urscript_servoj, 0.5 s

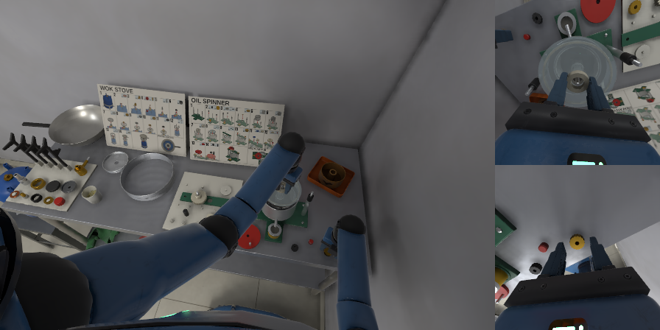R joints 4 0 83 0 -83 -162, 423 -242 34, 0 0 -100, -38 -92 0, 46. L joints -27 32 69 0 -100 0, 561 -31 207, 0 0 -100, 46 89 0, 38. Torso joints 835. Base. Camera 102 13 951, 58 10 -81, 17 -98 0
servoj([0.0779, -0.0076, 1.4459, 0.0001, -1.4402, -2.8257]) # right
rq_move(129) # right
servoj([-0.4744, 0.5514, 1.2016, -0.0022, -1.7527, -0.0011]) # left
rq_move(151) # left
set_torso([0.835])
set_base([0.000, 0.000, 0.0000])

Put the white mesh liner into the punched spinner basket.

servoj([0.0771, -0.0076, 1.4463, -0.0005, -1.4406, -2.8230]) # right
servoj([-0.4741, 0.5513, 1.1809, -0.0021, -1.7307, -0.0010]) # left
rq_move(254) # left
